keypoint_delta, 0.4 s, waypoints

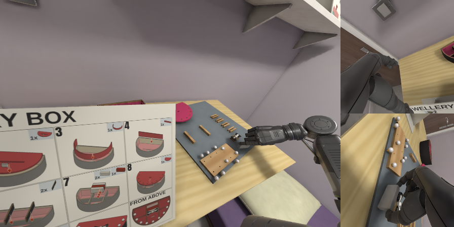R 432 348 343, -12 87 48, -97 0 -24, 38, tips 15 11 124, 15 84 126, 6 44 72, -10 40 64, -21 39 58. L -286 -12 141, 0 100 0, 60 0 -80, 96, tips 15 12 123, 23 -106 124, 6 -106 125, -10 -40 66, -21 -39 60. Base. Head -38 22. Camera 393, 11 58 80, 98 -19 0

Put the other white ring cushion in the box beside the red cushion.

R500499500483500496517500504t501507500i501492499m500500494r500500495l500501496 L500500500500500500500500500t500500500i499500500m500500500r500500500l500500500 B500500500
